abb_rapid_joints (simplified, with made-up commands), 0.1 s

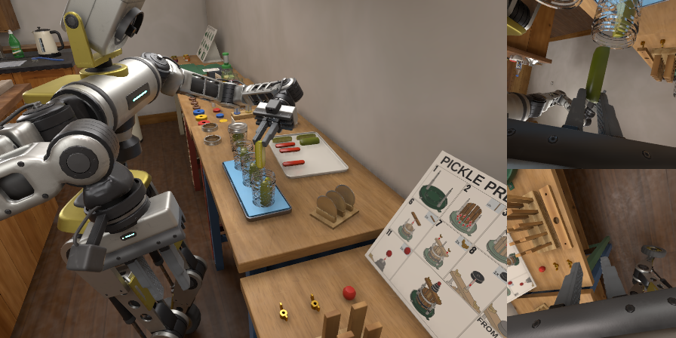R joints 102 105 -84 128 -88 90 95, 316 -420 1062, 29 0 -96, -91 -31 -28, 28. L joints 52 43 -49 98 -53 77 112, 390 57 1053, -33 -87 -37, 93 -36 1, 17. Torso joints 437. Base. Camera 478 -705 1413, -12 86 -50, 99 12 -3
T_ROB_R: MoveAbsJ [102.3,104.5,-84.4,127.6,-88.4,90.3,94.9], v10, fine, tool0;
T_ROB_R: g_MoveTo 27.7;
T_ROB_L: MoveAbsJ [52.4,42.6,-49.1,98.2,-52.7,76.8,112.5], v10, fine, tool0;
T_ROB_L: g_MoveTo 16.8;
Set_torso [436.9];
Set_base [0.0,0.0,0.0];

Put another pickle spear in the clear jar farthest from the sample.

T_ROB_R: MoveAbsJ [102.3,104.5,-84.3,127.6,-88.4,90.3,95.0], v10, fine, tool0;
T_ROB_L: MoveAbsJ [51.2,42.5,-49.6,97.7,-53.3,76.5,110.8], v50, fine, tool0;
T_ROB_L: g_MoveTo 15.2;
Set_base [0.0,0.1,0.0];
